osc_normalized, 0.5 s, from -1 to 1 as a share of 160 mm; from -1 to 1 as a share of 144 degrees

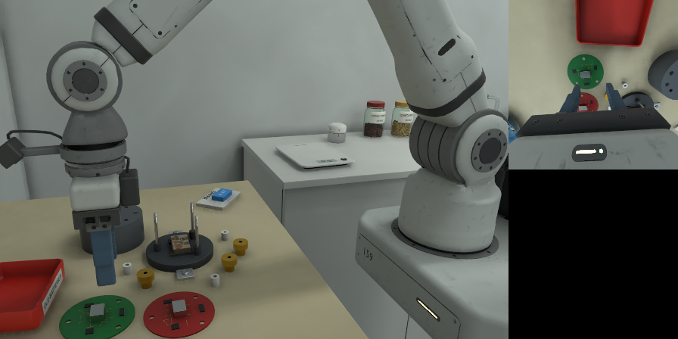R 589 30 66, 0 0 -100, -1 -100 0, 48. Base. Camera 552 519 343, -28 -90 -32, -96 29 1

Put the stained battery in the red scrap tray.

[-0.449, -0.476, 0.228, 0.000, 0.000, 0.000, 0.11, 0.000, 0.000, 0.000]
